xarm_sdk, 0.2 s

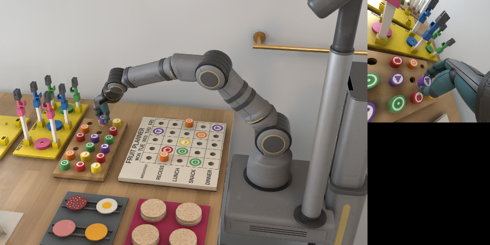R 616 -123 83, 0 0 -100, 72 -69 0, 23, tips 13 22 104, 20 58 105, 6 58 105. Base. Camera 122 1179 984, 14 -82 -56, -99 -16 -1
arm.set_servo_cartesian([616.2, -123.4, 83.3, 179.9, -0.1, 46.0])
arm.set_gripper_position(245)
arm.move_thumb(13.0, 21.7, 104.1)
arm.move_index(20.0, 57.6, 105.2)
arm.move_middle(5.5, 57.5, 105.2)
base.move(0.0, 0.0, 0.0)

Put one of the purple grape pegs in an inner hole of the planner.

arm.set_servo_cartesian([555.3, -121.1, 92.0, 179.9, 0.4, 45.5])
arm.set_gripper_position(88)
arm.move_thumb(13.9, 34.4, 100.7)
arm.move_index(19.0, 50.0, 103.4)
arm.move_middle(5.4, 50.9, 103.2)
base.move(0.0, -0.1, 0.0)
